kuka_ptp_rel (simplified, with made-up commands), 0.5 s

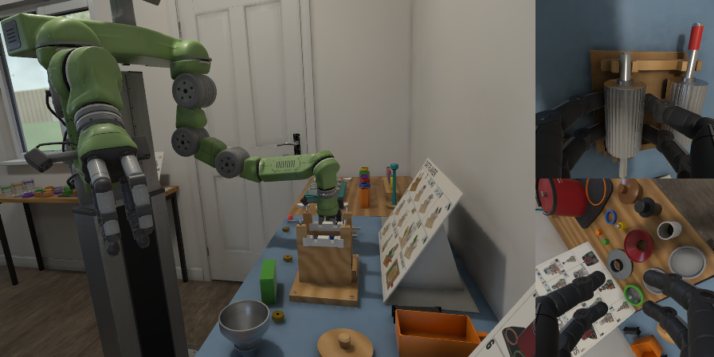R joints 29 -22 85 73 137 125 -44, 509 -430 325, 52 -27 -81, -71 39 -59, 38, tips 18 -27 147, 18 27 146, -18 27 146, -18 -27 146. L joints 10 -13 64 43 129 113 48, 490 333 30, -3 24 -97, -11 96 24, 33, tips 18 24 145, 18 -25 145, -18 -25 146, -18 24 145. Torso joints 746. Base. Camera 862 -671 466, -50 84 -21, 86 50 -8

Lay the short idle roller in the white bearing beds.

R: PTP_REL {A1 0.21, A2 -0.19, A3 0.04, A4 0.20, A5 0.16, A6 0.02, A7 -0.11}
R: GRIP(38.4)
L: PTP_REL {A1 -0.21, A2 -1.94, A3 5.33, A4 0.58, A5 -3.21, A6 5.70, A7 -3.86}
L: GRIP(17.8)
L: SET_thumb({thumb_x 0.9, thumb_y 0.3, thumb_z 1.3})
L: SET_index({index_x 0.0, index_y -0.9, index_z 0.6})
L: SET_middle({middle_x 0.0, middle_y -0.3, middle_z 0.9})
L: SET_ring({ring_x 0.0, ring_y 0.6, ring_z 1.2})
